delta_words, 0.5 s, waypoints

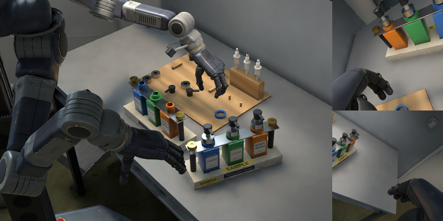R -90 776 763, 0 100 0, 92 0 38, 96, tips 15 -12 123, 21 106 124, 4 106 125, -13 107 122, -28 104 102. L 69 1036 1375, -1 100 0, -80 -1 60, 48, tips 15 -15 124, 24 -78 125, 6 -78 125, -10 -40 66, -21 -39 60. Base. Camera 1160, -5 63 78, 100 7 0

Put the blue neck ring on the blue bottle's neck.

R right 0 tipaway 0 L right 34 down 75 away 6 ccw 11 tipright 1 open 1t500500500i500500500m500500500r500500499l500501499 B500500500
